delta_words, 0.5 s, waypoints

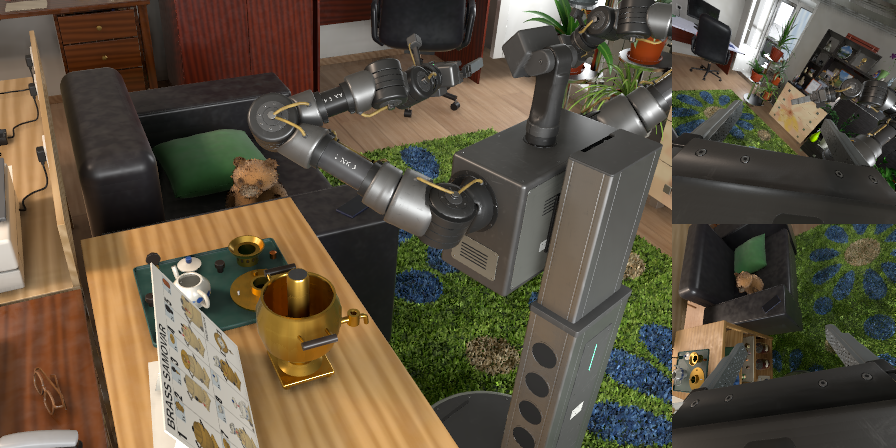R 551 682 1742, -49 73 47, 84 24 49, 110. L 277 591 1527, 57 7 82, 80 -28 -53, 110. Base. Camera 1094, 1 56 83, 100 -1 0

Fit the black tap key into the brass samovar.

R right 3 up 2 near 4 tipaway 0 L right 3 up 2 near 4 tipaway 0 B529500509
